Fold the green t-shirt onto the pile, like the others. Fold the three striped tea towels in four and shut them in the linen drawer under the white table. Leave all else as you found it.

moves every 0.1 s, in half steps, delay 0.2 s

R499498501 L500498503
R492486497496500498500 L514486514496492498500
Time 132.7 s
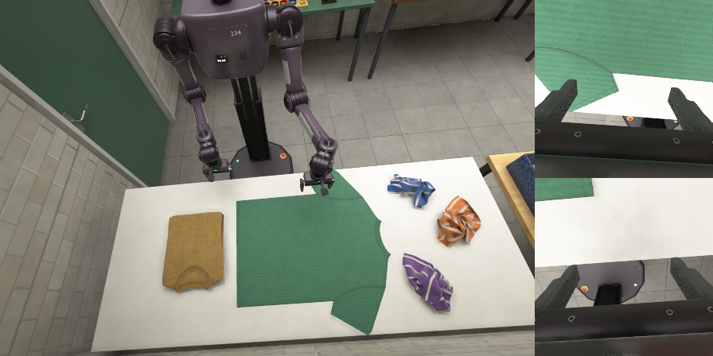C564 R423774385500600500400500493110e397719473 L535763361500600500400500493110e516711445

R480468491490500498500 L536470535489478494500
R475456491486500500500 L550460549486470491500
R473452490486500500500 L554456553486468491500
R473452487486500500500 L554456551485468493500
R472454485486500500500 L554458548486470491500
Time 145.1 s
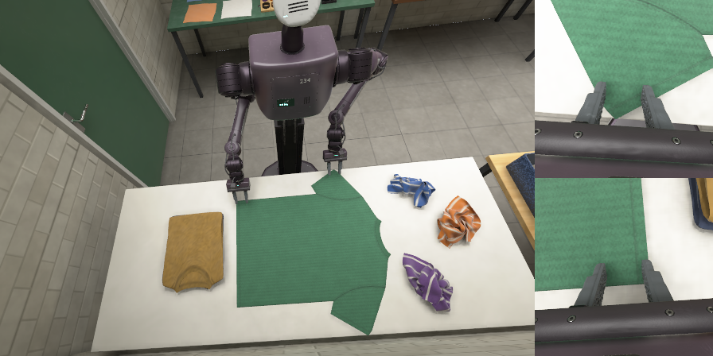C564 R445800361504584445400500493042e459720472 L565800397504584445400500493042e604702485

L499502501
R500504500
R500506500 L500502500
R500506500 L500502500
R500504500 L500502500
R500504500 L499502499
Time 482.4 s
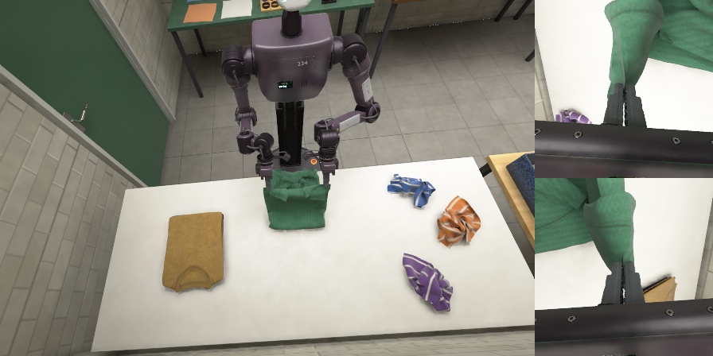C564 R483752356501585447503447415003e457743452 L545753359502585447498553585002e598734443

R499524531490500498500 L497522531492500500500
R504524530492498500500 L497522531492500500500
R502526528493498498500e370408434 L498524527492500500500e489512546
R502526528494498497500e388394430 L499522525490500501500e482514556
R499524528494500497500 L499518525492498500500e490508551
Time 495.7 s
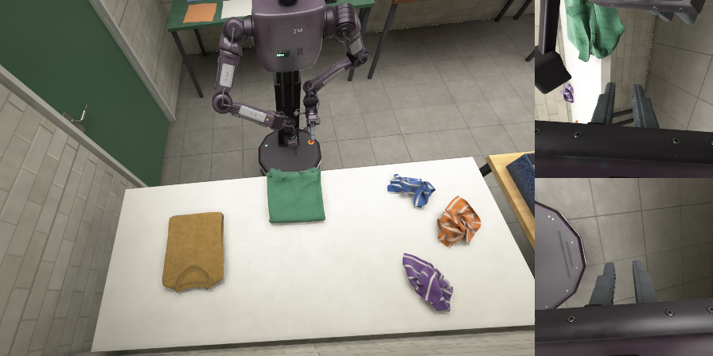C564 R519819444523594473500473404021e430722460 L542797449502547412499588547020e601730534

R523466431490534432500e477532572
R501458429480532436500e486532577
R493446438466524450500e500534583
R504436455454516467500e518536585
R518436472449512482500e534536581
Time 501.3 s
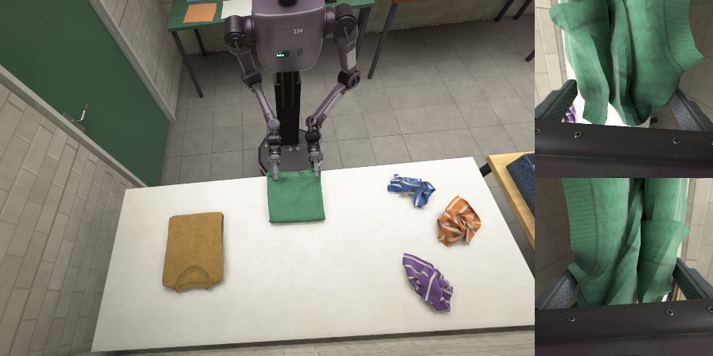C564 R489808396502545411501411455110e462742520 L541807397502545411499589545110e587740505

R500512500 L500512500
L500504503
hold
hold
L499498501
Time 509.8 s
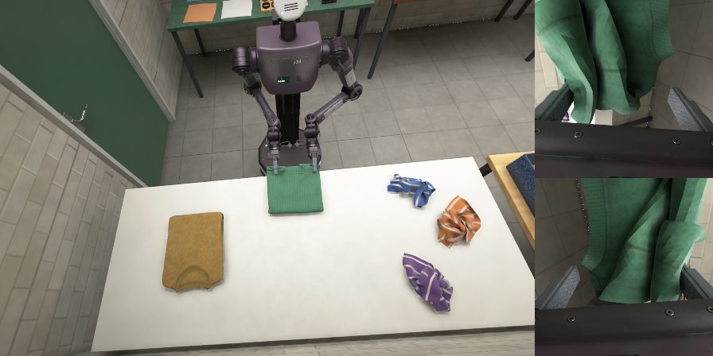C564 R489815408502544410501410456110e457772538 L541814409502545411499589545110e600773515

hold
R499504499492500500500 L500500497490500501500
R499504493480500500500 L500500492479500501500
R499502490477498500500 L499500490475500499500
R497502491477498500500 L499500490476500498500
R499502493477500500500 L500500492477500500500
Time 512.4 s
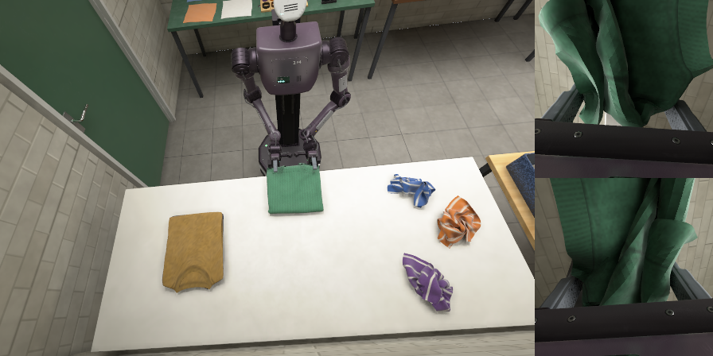C564 R489811401503483402500402517094e457777527 L541810402502482402500598482088e585778510

R500490511514500500500 L498490510514500500492
R498490510514500500492 L498490510514500500500
R498490510514500500500 L498490510514500500492
R500490508511500500492 L500490508511500500500
R501488504508500500500 L498490504508500500492
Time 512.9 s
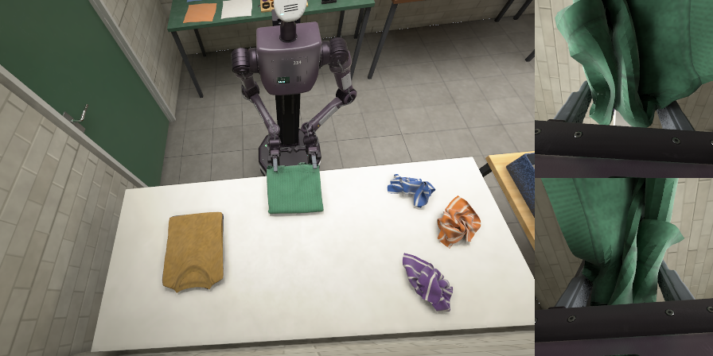C564 R489809404503497400500400503070e454775533 L541807405503497400500600497072e593776512

R499490501508500500492 L500490503508500500500
R499490501507500499500 L500490503507500502492
R499490501506500500492 L499490501506500500500
R500490503506500500500 L499490501506500500492
R500494503504500502492
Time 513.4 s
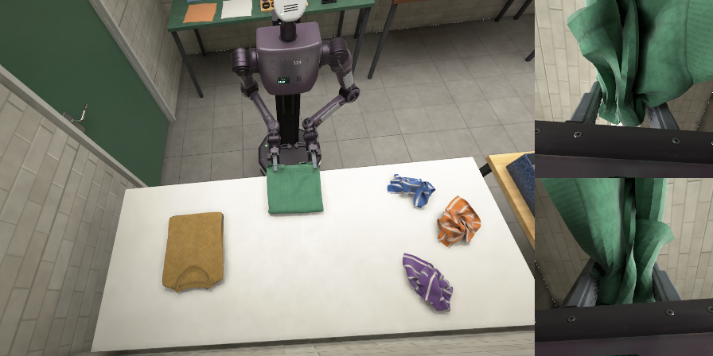C564 R489806405503507400500400493055e453774536 L541805406503506400499600506048e596775514

L500496503501500499492
R499500501500500500492
L501500501500500500492
R499498501500500500493
L499498501
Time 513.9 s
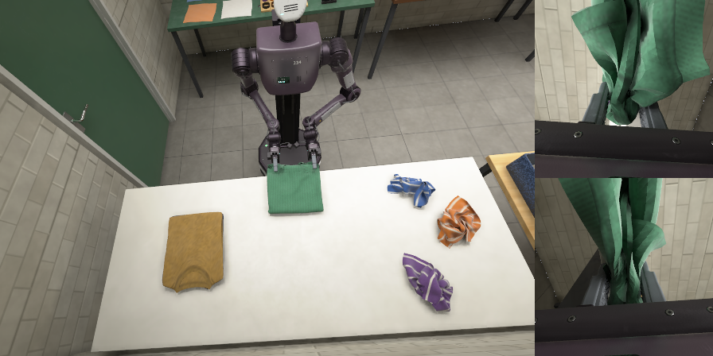C564 R489805405503510400501400490031e453774537 L541803406503509400500600509033e597774514

hold
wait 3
R499498501499500499492 L500498500500500500492
R499496501 L500496500
hold
hold
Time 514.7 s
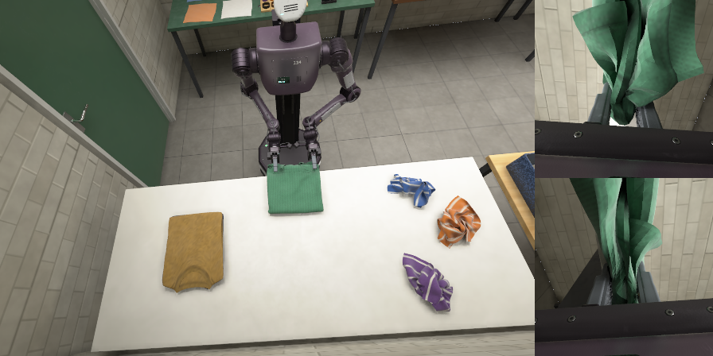C564 R489805405503509400501400491024e452774537 L541804406503509400500600509025e597774514

R501500501501500501492 L500498503
hold
R499500501500500500494
Re507500504 L499498501500500500492
R500502503501500499495
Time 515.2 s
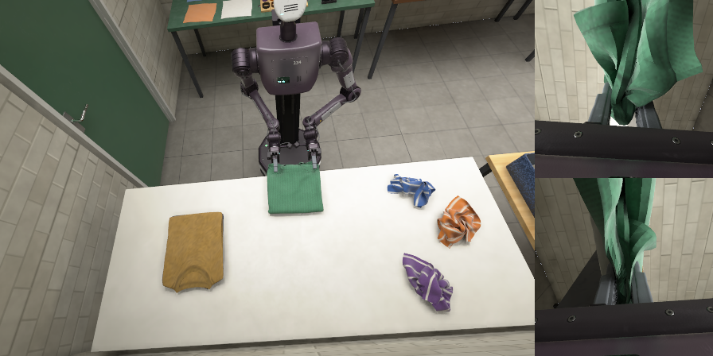C564 R489804405503509400501400491014e453774537 L541803406503509400500600509018e597774514

L500500500500500500495
hold
L499498501
hold
L500500503500500500496
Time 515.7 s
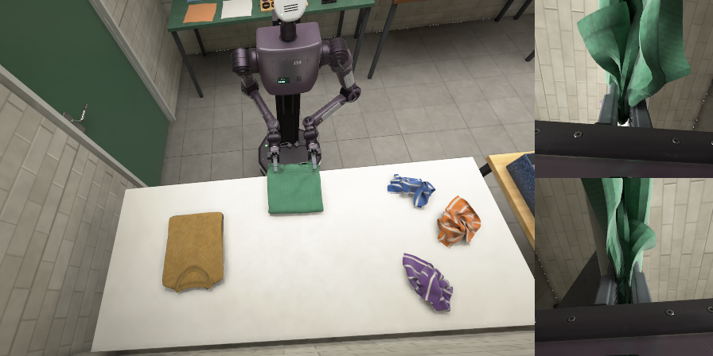C564 R489804405503509400500400491013e453774538 L541803406503509400500600509011e597774514

hold
R499500501 L500498500
R499482493506500500500 L499482493503500500500
R500462480510500499500 L500462483508500500500
R501448475511500500500 L502454476511500500500
R501446475511500500500 L501452475511500500500
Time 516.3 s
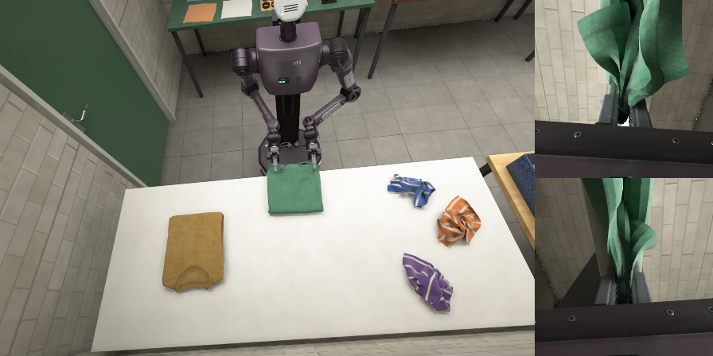C564 R489803404503510401501401490013e453774538 L541802405502510401499600510010e598774514

R501454469516500499500 L501458469514500500500
R501466463518500499500 L501468463517500500500
R499470459520500500500 L499470459520500500500
R499470459520500500500 L499470459520500500500
R499470462520500500500 L501470460520500500500
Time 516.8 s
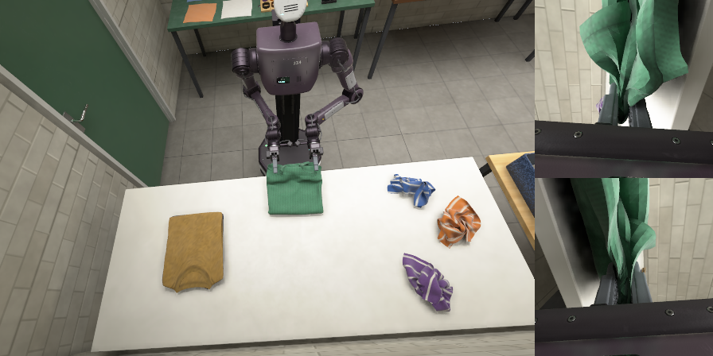C564 R489791395503524403501403476013e457776532 L541791397502523403499597523010e600773508

R499472462520500500500 L502470462521500502500
R501470460521500499500e528510428 L499470462521500502500
R501472463521500499500e512508420 L499472462520500500500
R500480477514500500500e501504441 L501480475514500500500
R499492493
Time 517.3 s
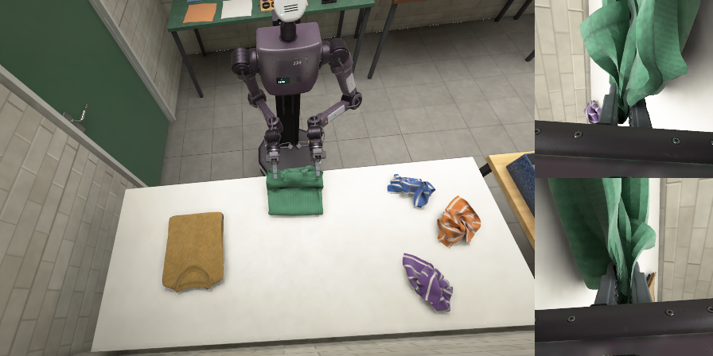C564 R489783383503542409501409458013e465779516 L541783385502541409498591541010e596774498

hold
hold
R499498501
hold
hold
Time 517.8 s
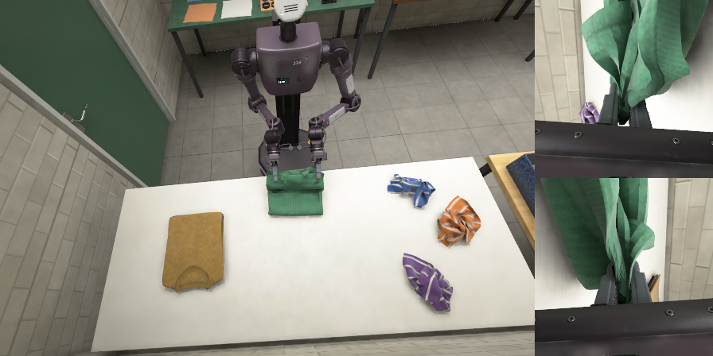C564 R490780380503547412501412453013e465780509 L542780382502547412498588547010e595774495

R497498500
hold
hold
L499498501501500499500
R500498503 L499496501
R500490503e502492496 L499490501e503488497
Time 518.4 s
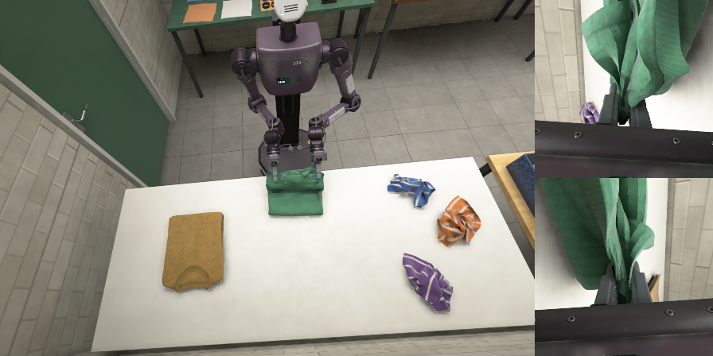C564 R489780380503547412501412453013e465780509 L542780381502547412498588547010e595774495

R499478501e502480496 L500478503e504478499
R499468501e502470496 L500468503e500468500
R500462503e502462496 L498462504e500462500
R500454503e503458494 L499454501e499458499
R499446501e503458492 L499446501e499458496
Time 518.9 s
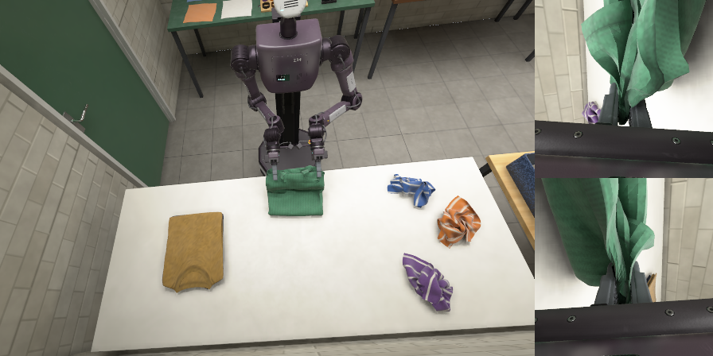C564 R489775380503547412501412453013e465776509 L542775381502547412499588547010e595770494

R499450501e503460492 L499450501e499460499
R500458503e502460496 L500458503e500460500
R500460503e502460496 L498460504e499460501
R500458503e502460496 L498458504e497460500
R499458501e502460496 L499456501e499460499
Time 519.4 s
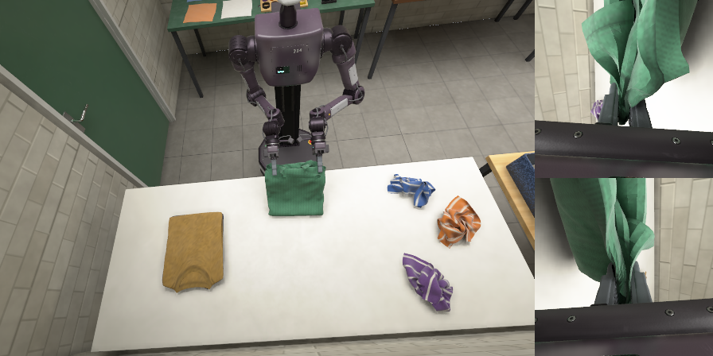C564 R489762380503547412501412453013e465764508 L542762381502547412499588547010e595758493

R497460503e502460496 L499458501e500460500
R497460503e502460496 L499458501e500460500
R500456503e502460496 L498458504e497460500
R500458503e502460496 L498458504e499460501
R500460503e502460496 L499458501e499460501
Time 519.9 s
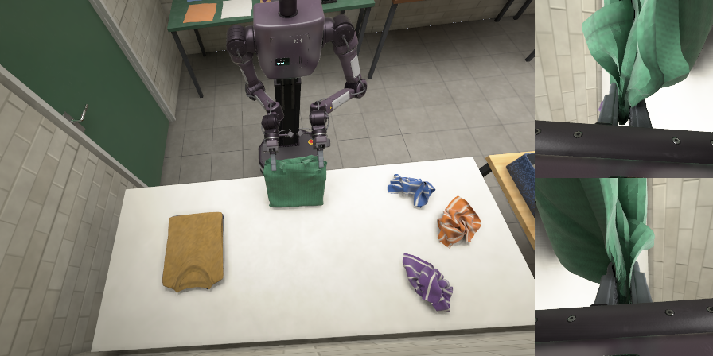C564 R489752380503547412501412453013e465753508 L542752381502547412499588547010e595747493

R497460503e502460496 L499458501e499460499
R497458503e502460496 L499458501e499462499
R499460501e502460496 L500460503e499462501
R500458503e502460496 L498458504e499460501
R500458503e502460496 L497458503e500460500
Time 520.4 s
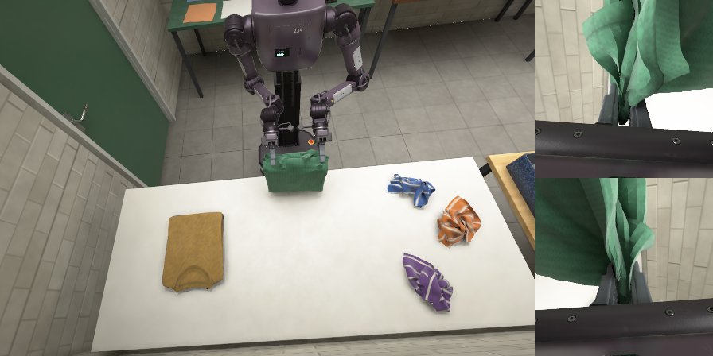C564 R489739380503547412501412453013e465742508 L542739381502547412499588547010e595735493

R500458503e502460496 L499458501e499460499
R499460501e502460496 L500460503e499462501
R497462503e503460497 L498462504e499462501
R498468504e500460500 L497466503e497462503
R500476503e500466500 L499476501e498468504
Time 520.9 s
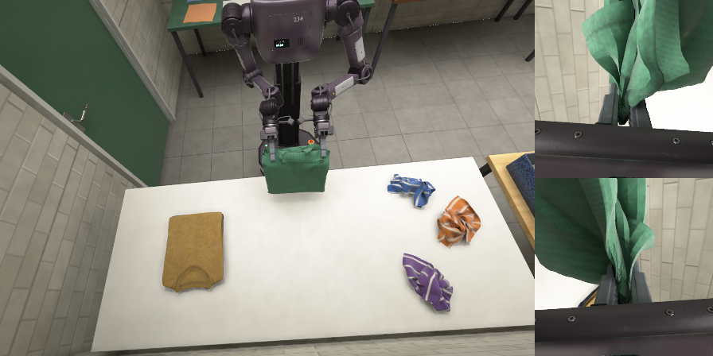C564 R489728379503547412501412453013e465730508 L542728381502547412499588547010e595724494

R499486501e501482499 L500488503e500482503
hold
L499496501
hold
hold
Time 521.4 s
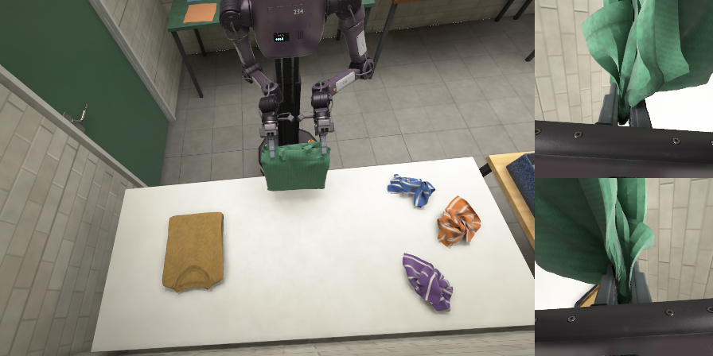C564 R489724380503547412501412453013e465724509 L542724381502547412499588547010e595717494

hold
hold
hold
hold
hold
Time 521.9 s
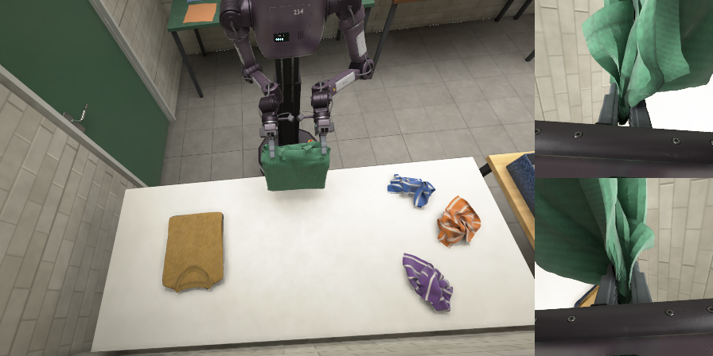C564 R489724380503547412501412453013e465724509 L542724381502547412499588547010e595717494

hold
hold
hold
hold
hold
B500497500
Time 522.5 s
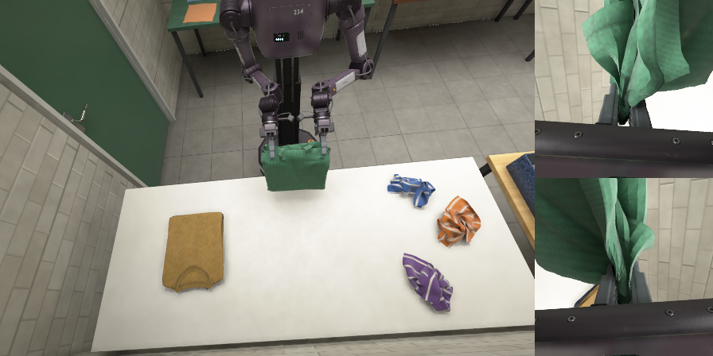C564 R489724380503547412501412453013e465724509 L542724381502547412499588547010e595717494

B501490500
B502483500
B503476500
B504469499
B504462499
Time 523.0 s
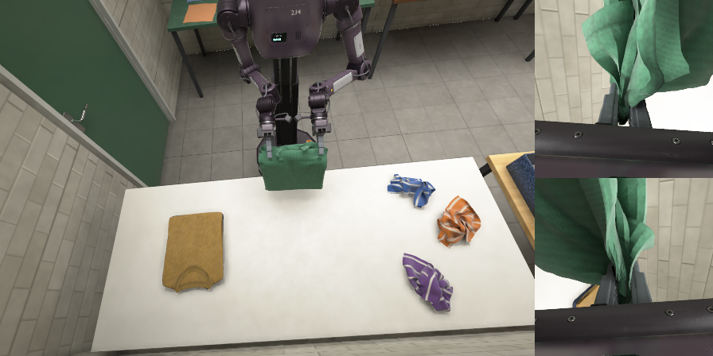C564 R485724379503547412501412453013e461724508 L537724381502547412498588547010e591717493

B505457500
B506452500
L498498504 B506447499
B506443499
B507440500
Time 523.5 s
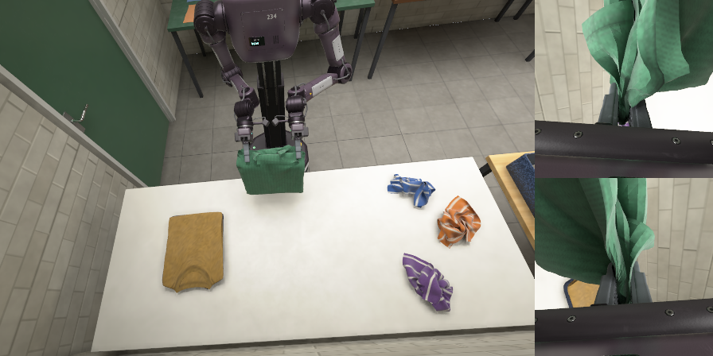C564 R464724376503547412501412453013e439724505 L516724377502547412499588547010e569717490

B507437500
B507436499
B507435499
B508435499
B508436499
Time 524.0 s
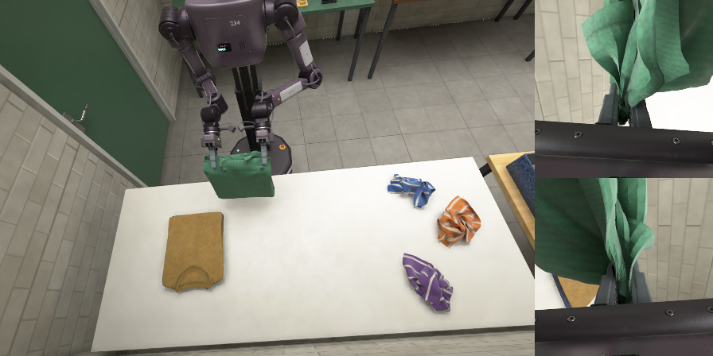C564 R429724371502547412501412453013e405724500 L481724372502547412499588547010e536717485

B507437499
B507439500
B506443500
B506447499
B505452499
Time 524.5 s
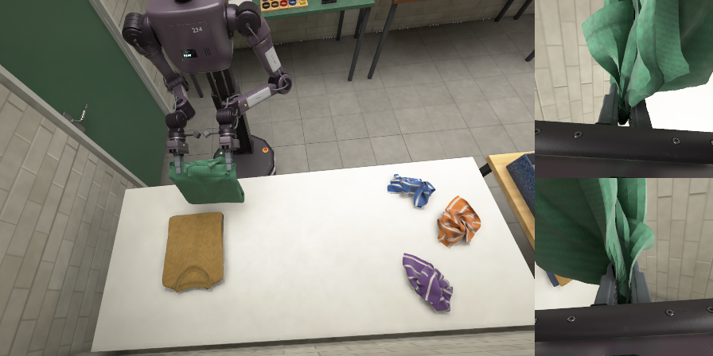C564 R390724365502547412501412453013e370724495 L442724367502547412499588547010e500717480

B505457500
B504463500
B504469500
B503476500
B502483500
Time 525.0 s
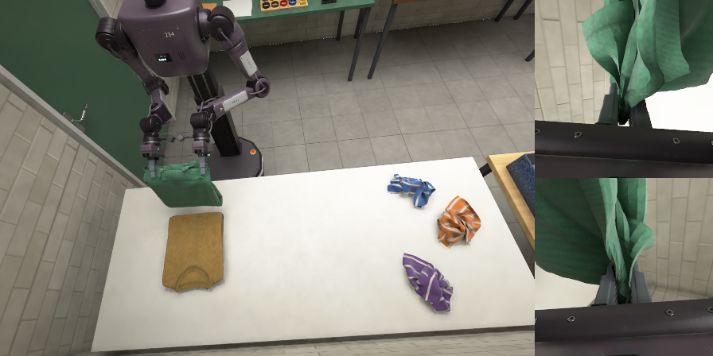C564 R365724362502547412500412453013e344724492 L417724363502547412499588547010e474717476

B501490500
hold
hold
hold
hold
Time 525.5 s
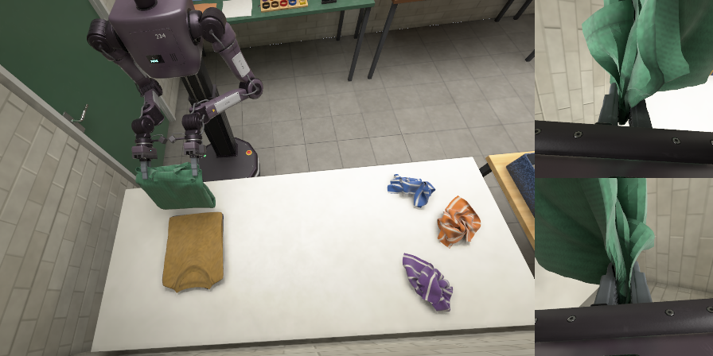C564 R359724361502547412501412453013e335724491 L411724362502547412499588547010e466717475

hold
hold
hold
hold
hold
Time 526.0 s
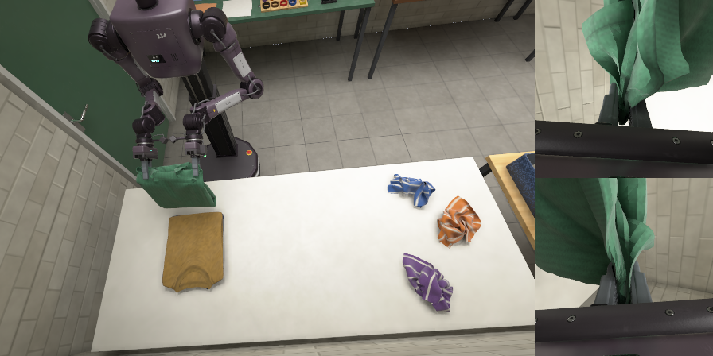C564 R359724361502547412501412453013e336724491 L411724362502547412499588547010e466717475

hold
hold
hold
hold
hold
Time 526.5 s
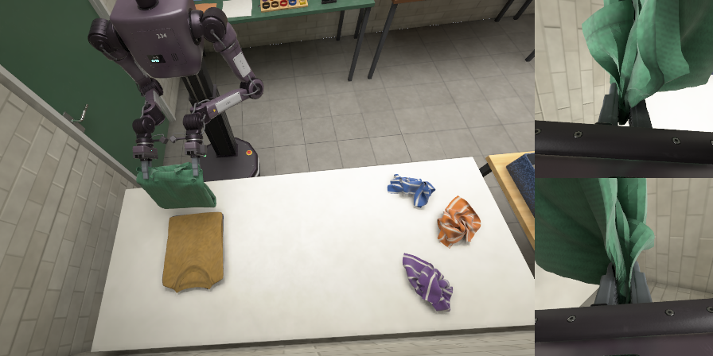C564 R359724361502547412501412453013e336724491 L411724362502547412499588547010e466717475

hold
R500498506 L500498506 B501500500
R498498510 L498498510 B503500500
R497498514 L498498516 B506500500
R498500518 L498500518 B508500500
R500500520 L498500521 B510500500
R498500524 L498498524 B512500500
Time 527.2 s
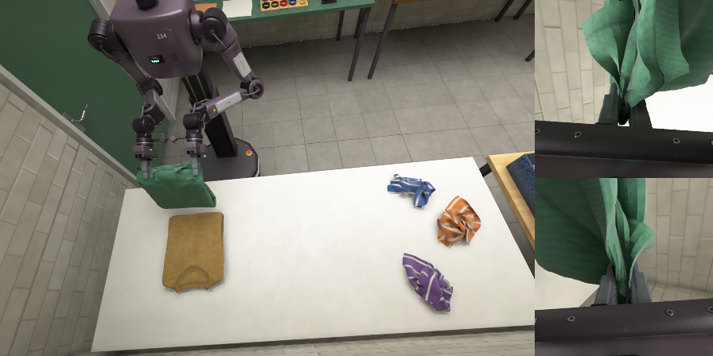C564 R359724361502547412501412453013e335724491 L411724363502547412499588547010e467717474

R498498530 L498498527 B513500500
R499500531 L498498530 B514500500
R499498531 L498498532 B515500501
R497498531 L498498532 B515500501
R497498531 L499500531 B515500500
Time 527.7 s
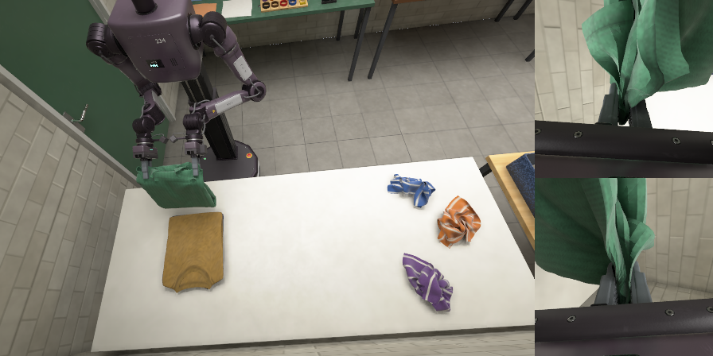C564 R359724361502547412501412453013e333723490 L411724363502547412499588547010e469717470

R498498530 L497500531 B514500500
R498500530 L498498530 B513500500
R498500527e501494521 L498498527 B512500500
R498498524 L500498523 B511500500
R498498518 L498498518 B509500500
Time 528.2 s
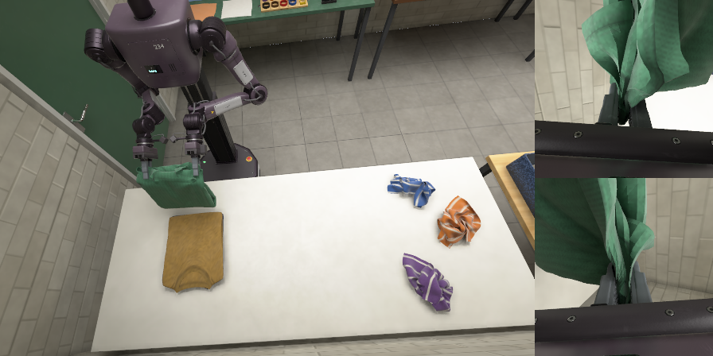C564 R359724361502547412501412453013e331722489 L411724363502547412499588547010e471717465

R500498514 L498498516 B507500500
R498500510 L498498510 B504500500
R498498507 L498498507
hold
R498498504
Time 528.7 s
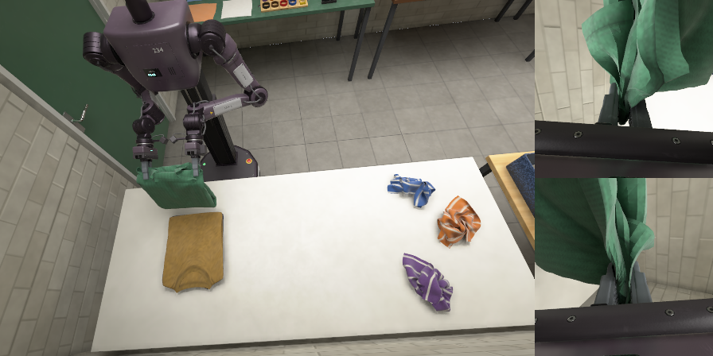C564 R359724361502547412501412453013e331721488 L412724362502547412499588547010e471717462

hold
hold
hold
hold
hold
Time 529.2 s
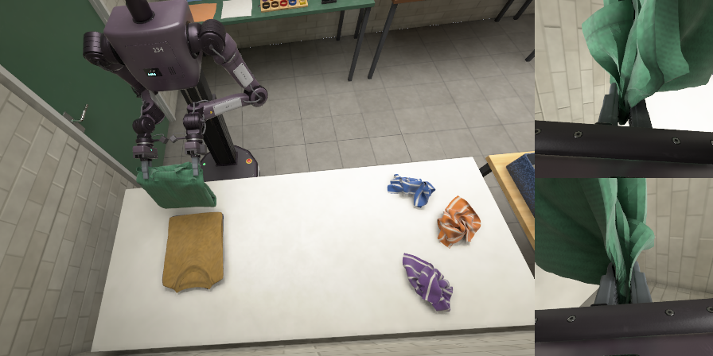C564 R359724361502547412501412453013e331721488 L412724363502547412499588547010e471717462

hold
hold
hold
R503522497503500500500 L503520494503500500500
R507544490508500500500 L507542490508500500500
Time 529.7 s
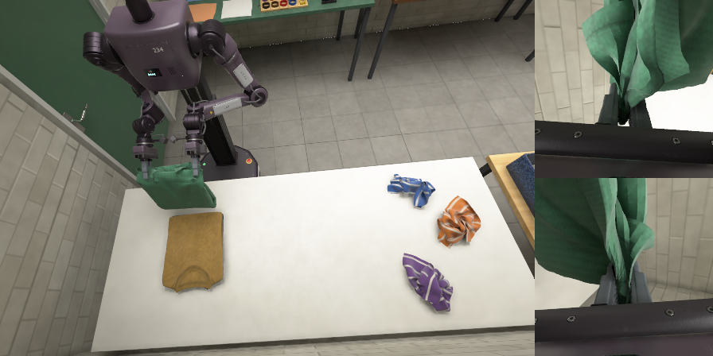C564 R359724361502547412501412453013e331721488 L412724362502547412499588547010e471717462

R509550489508500500500 L510550487508500500500
R509546489508500500500 L509550486508500500500
R505538485508500500500 L506540483508500500500
R500530477508500500500 L500530480511502500500
R498528474511500500500 L499526476511502500500
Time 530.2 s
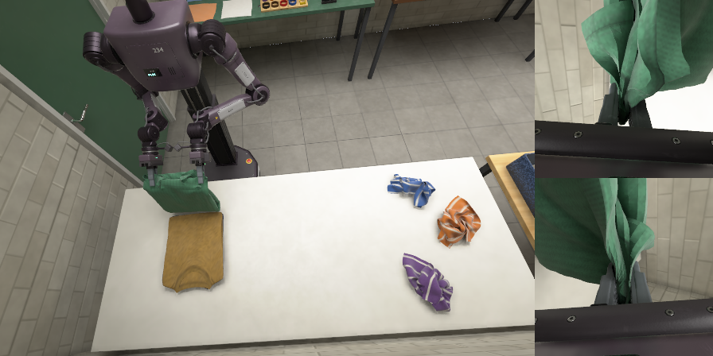C564 R362736358502553415501415447013e331722486 L414736358502553415499585553010e473716464

R499528473511500500500 L499528473510500502500
R499532467511500500500 L499532467511500500500
R499534462514500500500 L499534462514500500500
R499536459516500499500 L499536459514500500500
R502536459516500499500 L499536459514500500500
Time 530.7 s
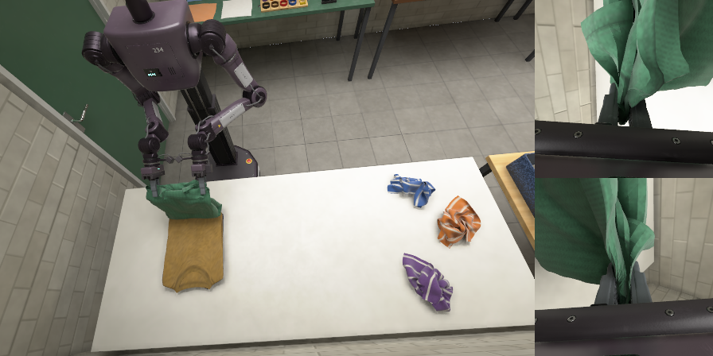C564 R362745349501561421501421439013e335723476 L414745350502562421499579562010e470717461

R501536460514500500500e503500442 L498536460517500500500
R498536460514500500500e497498439 L498534460517500500500
R497534462516500499500 L499534462514500500500
R501532463516498499500 L501532463513500502500
R502532465514498500500e504490444 L499532465513502502500
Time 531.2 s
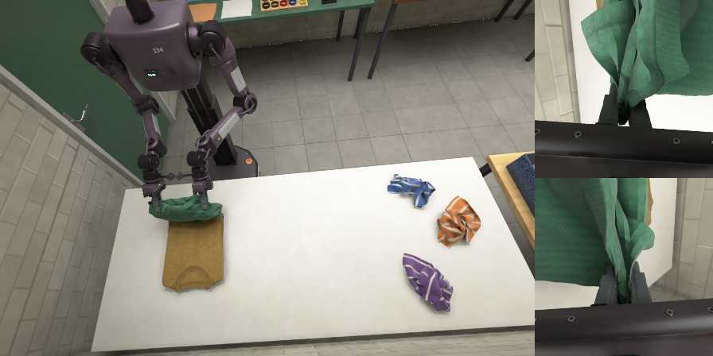C564 R362755337501571429501429429013e337723461 L414755339502572430498570572010e458720455

R501532466513500502500e494490442 L499530465514502500500
R499532465514500500500e500486442 L499530465514500500500
R499532465514500500500e504482441 L499530465513500499500
R499530465514500500500e501478438 L501532463513500499500
R499528467513500499500e505476442 L502528468513500502500
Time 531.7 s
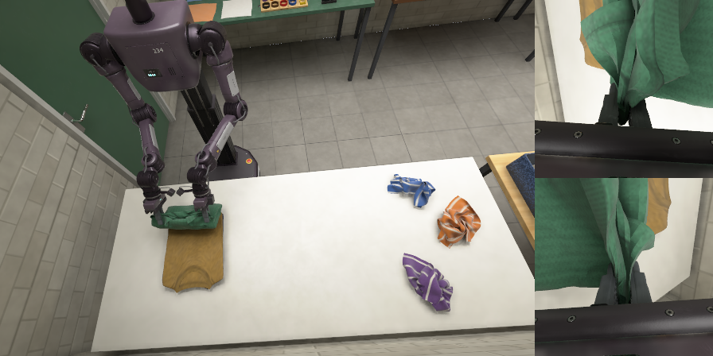C564 R362765325501581441502441419012e338721446 L414765326501581441498559581010e448720445

R499516482507500499500 L500516483508500500500
hold
hold
hold
hold
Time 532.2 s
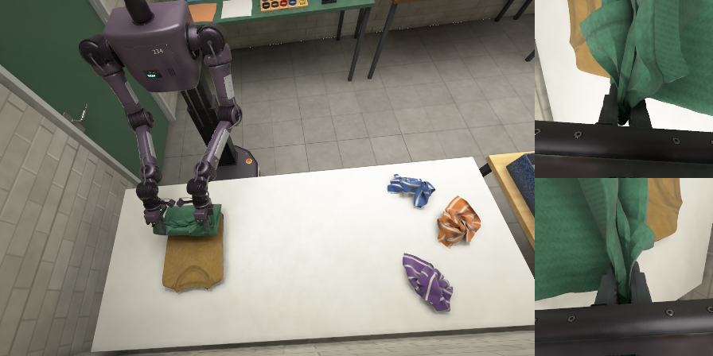C564 R362771319501585447502447415012e339717436 L414771320501585447499553585010e442716436

hold
hold
R500498503 L500498503
R500498508 L500496508 B502500500
R500498511 L500496511 B504500500
